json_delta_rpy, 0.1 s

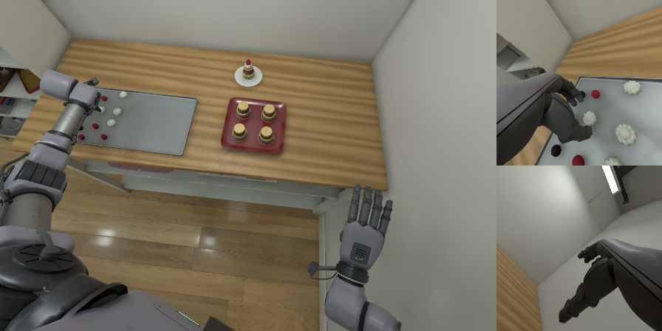R 416 -173 1003, 90 -3 -43, 42 30 86, 96, tips 15 -12 123, 26 105 124, 5 106 125, -16 106 122, -40 102 103. L 391 810 850, 0 0 -100, -35 -94 0, 49, tips 15 -15 124, 23 -78 125, 5 -79 125, -11 -40 66, -27 -38 60. Base. Camera 210 26 1524, 32 17 -93, 46 -89 0

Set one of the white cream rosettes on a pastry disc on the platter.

{"left": {"position": {"x": -0.3, "y": 0.5, "z": -7.0}, "grip": 0.44, "thumb": {"thumb_x": 0.0, "thumb_y": -3.0, "thumb_z": 0.0}, "index": {"index_x": 0.0, "index_y": 3.0, "index_z": 0.0}, "middle": {"middle_x": 0.0, "middle_y": 3.0, "middle_z": 0.0}}}
